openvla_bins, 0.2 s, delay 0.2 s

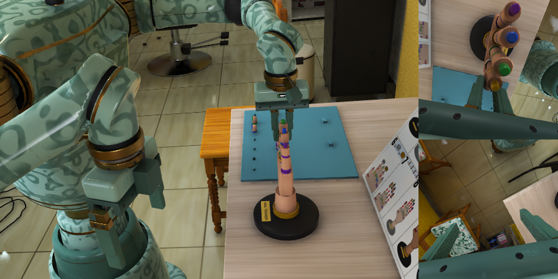R -99 124 622, 11 85 52, 36 -52 78, 110. L 163 -12 990, 11 85 51, -99 6 11, 17. Base. Camera 1463, -11 -85 -52

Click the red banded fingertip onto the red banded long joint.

128 128 128 128 128 128 255 128 128 128 128 128 128 0 128 128 128
